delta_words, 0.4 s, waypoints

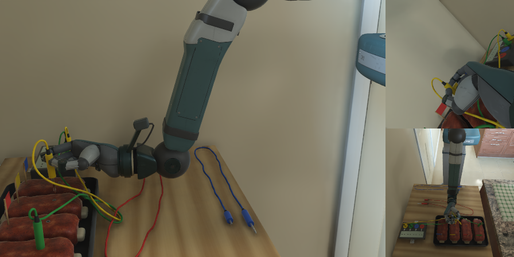R -271 315 728, -72 -1 -69, -69 1 72, 0, tips 18 37 105, 19 57 107, 6 45 63. Base. Camera 444, 0 32 95, 100 0 0

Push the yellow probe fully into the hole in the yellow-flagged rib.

R down 13 tipnear 2 tipleft 1 open 1t504521486i505478484m500500499 B500500500
